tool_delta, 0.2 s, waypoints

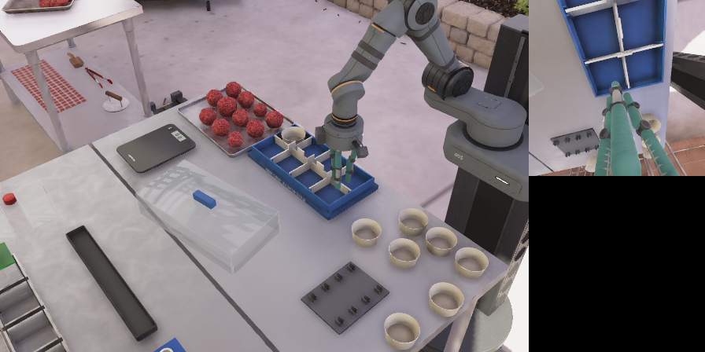R 165 997 1108, 0 100 1, 37 0 93, 26. Base. Camera 1092, -3 66 75, 100 5 0

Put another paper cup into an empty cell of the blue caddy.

R463463501500499500500
